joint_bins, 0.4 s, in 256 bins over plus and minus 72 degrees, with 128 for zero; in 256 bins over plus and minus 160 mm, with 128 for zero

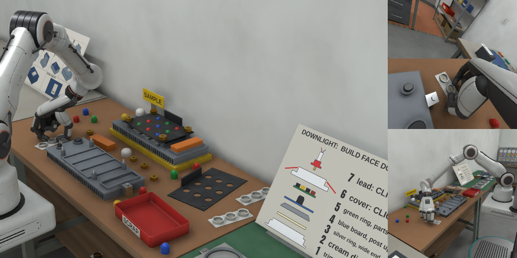R joints -31 48 83 24 73 -143, 493 425 -1, -1 2 -100, -61 79 2, 11, tips 24 42 154, 26 87 155, 9 61 98, -14 57 87, -30 56 78. Torso joints 502. Base. Camera -459 -1275 909, 64 65 -41, 72 -69 1

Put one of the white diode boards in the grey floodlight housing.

128 125 129 126 130 129 0 128 127 128 128 128 128 128 128 124 128 129 125 127 129 125 128 128 128 128
